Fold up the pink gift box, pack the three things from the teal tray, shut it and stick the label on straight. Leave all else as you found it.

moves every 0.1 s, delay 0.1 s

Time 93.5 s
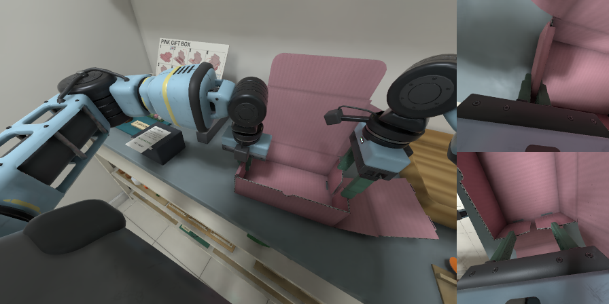C543 R568573303500600501539499592073e611534241 L513586326505599513592501462009e433535329 E527543

Le500498500
hold
hold
R505492499499501501500
R511479496500505501488
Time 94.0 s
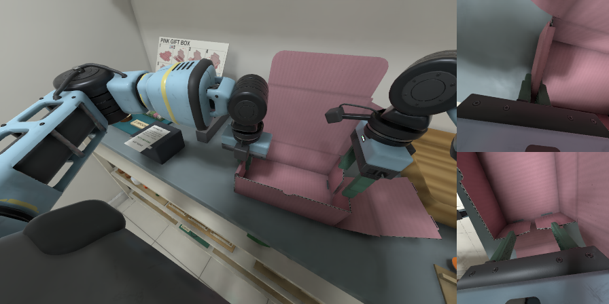C543 R568572303500600501539499592073e611534241 L512585326505599513592501462009e433533329 E527543

R518477494501515501500e509487486
R522486492501524502483e512491482
R525494491502528503500
R526499490502529503490
R525499490502529503500
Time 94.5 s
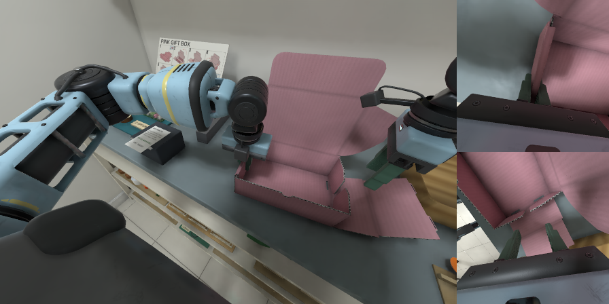C543 R577564299497600503566500575051e616531234 L513586326505599513592501461009e433533329 E527543

R524499491502529503489
R524499491502529503500
R524500491502529503490e511500478
R524500491502529503500e510499478
R525500491502529503490e509500479
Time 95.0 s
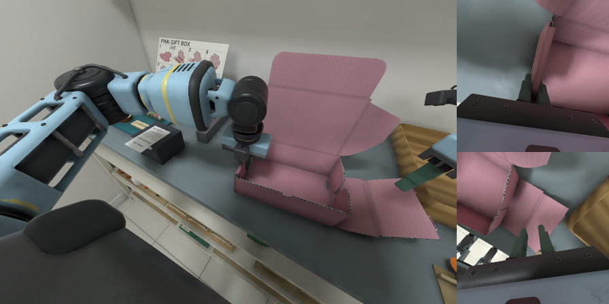C543 R589564294495599509594502534023e623532221 L512586326505599513592501461009e433533329 E527543

R526501491502529503500e508500479
R525502491502529502490
R521507492502528502500
R517513494501525503500
R511521496501515502500
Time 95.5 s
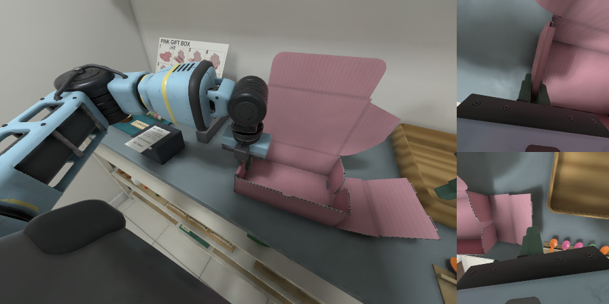C543 R603565288497599516596507474000e628533210 L512586326505599513592501461009e433533329 E527543

R506528498
R502535500
R500537500
R499525500
hold
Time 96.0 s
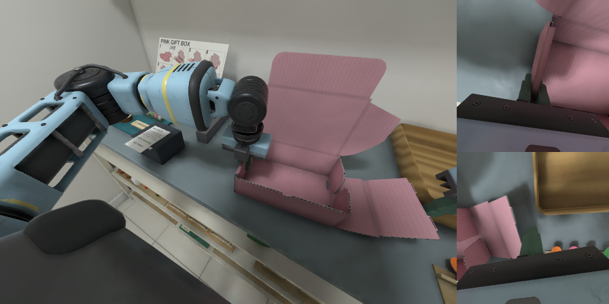C543 R607579287498599517592509462000e629540206 L512586326505599513592501461009e433533329 E527543

hold
hold
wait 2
R499500500
hold
R500500500
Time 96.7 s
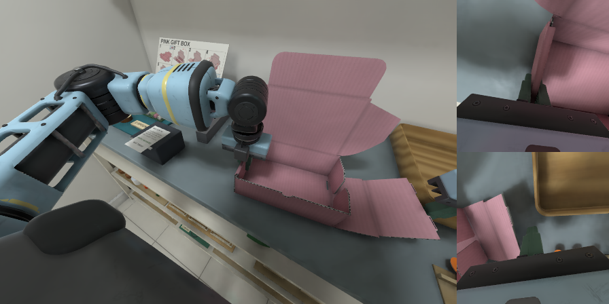C543 R606583287498599517592509462000e629541205 L512586326505599513592501461009e433533329 E527543

hold
hold
R496501502e499496503
R490499504
R483486508
R477472511
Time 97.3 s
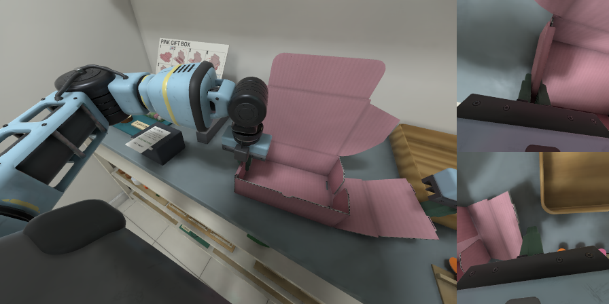C543 R603582288498599517592509462000e629540207 L513586327505599513592501461009e433533329 E527543

R470466514
R465470515
R460480517500501502500e487486529
R457488519501501504515e487491528
R462489517503500506500e489495520 L500504500500500501500
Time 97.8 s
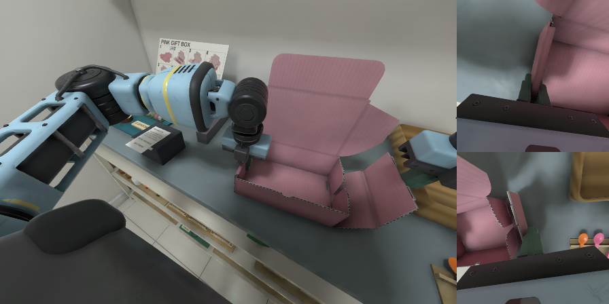C543 R585568296496598517592510461000e624534220 L513587327505599513592501461009e433534329 E527543

R469489513504499509540
R475494511505500512535
R480504509505500514540
R488514506507500516538
R493521503507500516505
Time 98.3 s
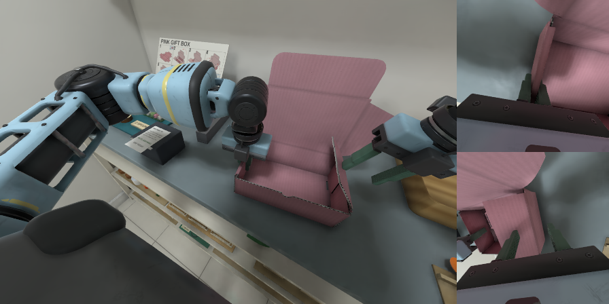C543 R570565302477594525588532463065e621535226 L513586326505599513592501461009e433533328 E527543

R488517505505500512500
R481511508502500505495
R485512507497500494500e492495516
R492516503494499485495
R497517501492499481500
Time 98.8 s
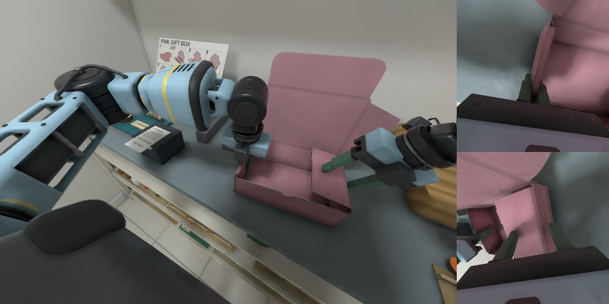C543 R564573305470591528585539464065e622542226 L512586326505599513592501462009e433533329 E527543

R500517500492500480494
R502518500492500480500
R503519499492500481492
R504518499493500482500
R505517498494500484490
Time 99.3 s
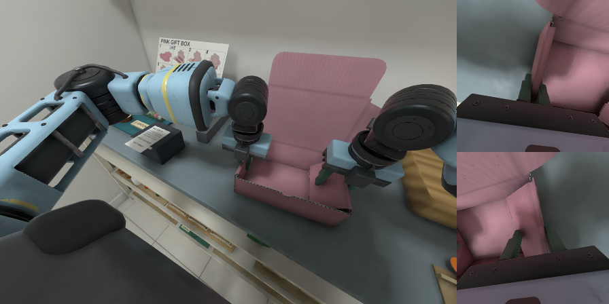C543 R564581305501599515592505461047e613536239 L513586326505599513592501462009e433533329 E527543

R507512498496500490486e492494508
R504509498498500497490e498499502
R503506499501500503490e506505494
R502504500503500508490e512508487
R502502500504500510490
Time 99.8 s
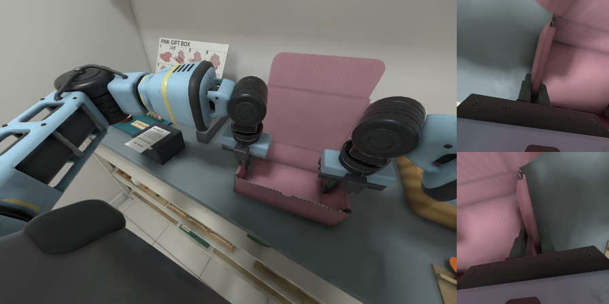C543 R567586303512599511592493461021e611535241 L512586327505599513592501462009e433533329 E527543

R502500500504500509490
R502500500501500503492
R500500500498500497495
R499500501499500497495
hold
